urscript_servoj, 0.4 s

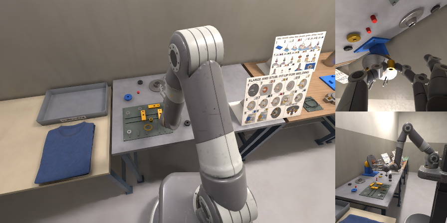R joints -20 39 3 134 55 -80 -45, 657 103 1028, 95 -14 -30, 27 85 45, 16, tips 0 -22 176, 30 94 176, 0 18 178, -30 95 176. Torso joints 834. Base. Head 0 54. Camera 13 157 1694, 59 0 -81, 0 -100 0
servoj([-0.3464, 0.6864, 0.0565, 2.3304, 0.9682, -1.3994, -0.7830])
rq_move(228)
set_thumb([0.000, -0.022, 0.176])
set_index([0.030, 0.094, 0.176])
set_middle([0.000, 0.018, 0.178])
set_ring([-0.030, 0.095, 0.176])
set_torso([0.834])
set_base([0.000, 0.000, 0.0000])
set_head([-0.0010, 0.9401])

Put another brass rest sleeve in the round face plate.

servoj([-0.1995, 0.7699, -0.0137, 2.2607, 0.8594, -1.6279, -0.4784])
rq_move(253)
set_thumb([0.000, -0.013, 0.173])
set_middle([0.000, 0.004, 0.173])
set_base([0.000, 0.000, -0.0001])
